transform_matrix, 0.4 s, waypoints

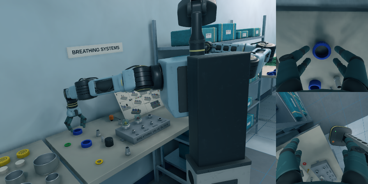R 434 -241 236, 0 0 -100, -99 -13 0, 112, tips 19 -66 131, 19 66 131, -19 66 131, -19 -66 131. L 445 620 43, 0 0 -100, 54 -84 0, 62, tips 19 39 131, 19 -39 131, -19 -39 131, -19 39 131. Base. Camera -715 357 525, 96 -12 -25, -15 -99 -9
right matrix: 0.128 -0.992 0.000 0.434 -0.992 -0.128 -0.001 -0.241 0.001 0.000 -1.000 0.236; gripper: 0.112; thumb: 0.019 -0.066 0.131; index: 0.019 0.066 0.131; middle: -0.019 0.066 0.131; ring: -0.019 -0.066 0.131
left matrix: 0.842 0.540 0.000 0.445 0.540 -0.842 -0.004 0.620 -0.002 0.003 -1.000 0.043; gripper: 0.062; thumb: 0.019 0.039 0.131; index: 0.019 -0.039 0.131; middle: -0.019 -0.039 0.131; ring: -0.019 0.039 0.131
base: 0.000 0.000 0.000

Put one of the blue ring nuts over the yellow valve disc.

left matrix: 0.842 0.540 0.001 0.446 0.540 -0.842 -0.002 0.620 0.000 0.002 -1.000 0.017; middle: -0.019 -0.040 0.131
